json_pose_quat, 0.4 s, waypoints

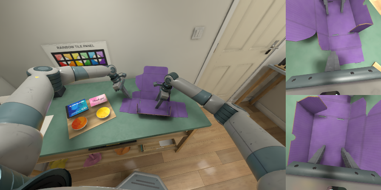R 662 -20 17, -1 25 -97, 100 4 0, 67. L 691 218 31, -4 -43 -90, -100 -4 7, 0. Base. Head 9 46. Camera 134 14 651, 69 10 -72, 15 -99 0
{"right": {"position": [0.662, -0.020, 0.017], "rotation": [0.091, -0.686, -0.716, -0.088], "gripper": 0.067}, "left": {"position": [0.691, 0.218, 0.031], "rotation": [0.177, 0.707, -0.670, 0.137], "gripper": 0.000}, "base": [0.000, 0.000, 0.000], "head": [0.150, 0.800]}

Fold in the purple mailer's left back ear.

{"right": {"position": [0.661, -0.020, 0.008], "rotation": [0.090, -0.686, -0.716, -0.090]}, "left": {"position": [0.759, 0.198, 0.022], "rotation": [0.198, 0.695, -0.664, 0.192]}, "head": [0.148, 0.800]}
